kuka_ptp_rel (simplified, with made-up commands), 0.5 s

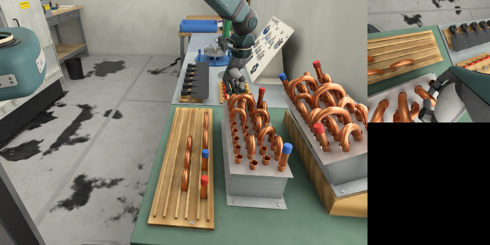R joints 0 72 56 53 -86, 680 -33 114, -5 -60 -80, 6 80 -60, 1, tips 18 35 105, 18 58 107, 7 45 63. Torso joints 847. Base. Camera 194 -583 468, 39 75 -53, 89 -46 -1

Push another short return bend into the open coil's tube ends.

PTP_REL {A1 -0.03, A2 2.85, A3 -2.48, A4 -0.25, A5 0.03}
GRIP(0.0)
